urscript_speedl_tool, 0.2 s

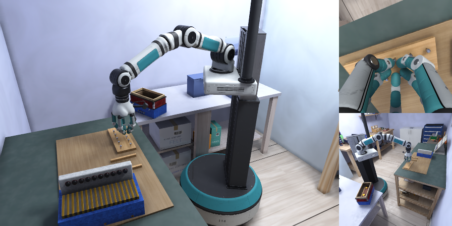R -209 592 1028, 0 100 0, -76 0 -65, 16, tips 0 -16 146, 16 -5 147, 10 13 147, -9 13 147, -15 -5 147. Base. Camera 1510, 0 44 90, 100 1 0

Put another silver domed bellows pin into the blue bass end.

speedl(in_tool([0.001, -0.007, 0.067, 0.00, 0.00, 0.00]), a=5)
rq_move(229)
set_thumb([0.000, 0.000, 0.000])
set_index([0.000, 0.000, 0.000])
set_middle([0.000, 0.000, 0.000])
set_ring([0.000, 0.000, 0.000])
set_little([0.000, 0.000, 0.000])
set_base([0.000, 0.000, 0.00])
